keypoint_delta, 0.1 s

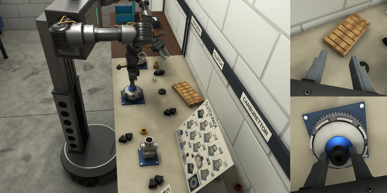R -58 995 1268, 0 100 0, -16 0 99, 38. L 170 896 1465, 63 64 -44, -57 0 -82, 40. Base. Camera 1105, 2 65 76, 100 -3 0

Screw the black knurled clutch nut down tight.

R500500500497500519504500481 L500500500 B500500500
